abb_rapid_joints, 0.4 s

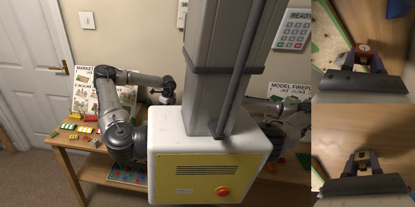R joints 76 64 -87 131 80 -87 62, 381 -269 20, 0 0 -100, 10 -100 0, 33. L joints 101 24 -104 109 -84 78 -49, 461 49 80, 0 0 -100, 75 -67 0, 39. Torso joints 422. Base. Camera -351 141 676, 83 -3 -56, -2 -100 1
T_ROB_R: MoveAbsJ [76.3,63.9,-86.9,131.1,79.7,-87.0,61.7], vmax, fine, tool0;
T_ROB_R: g_MoveTo 33.3;
T_ROB_L: MoveAbsJ [100.9,24.3,-104.3,108.9,-83.6,77.6,-49.2], vmax, fine, tool0;
T_ROB_L: g_MoveTo 38.8;
Set_torso [421.9];
Set_base [0.0,0.0,0.0];

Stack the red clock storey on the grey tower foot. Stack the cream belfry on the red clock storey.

T_ROB_R: MoveAbsJ [76.2,63.9,-86.9,131.1,79.6,-86.9,61.7], vmax, fine, tool0;
T_ROB_R: g_MoveTo 25.0;
T_ROB_L: MoveAbsJ [106.9,24.1,-102.3,119.7,-79.2,78.1,-11.3], vmax, fine, tool0;
T_ROB_L: g_MoveTo 30.0;
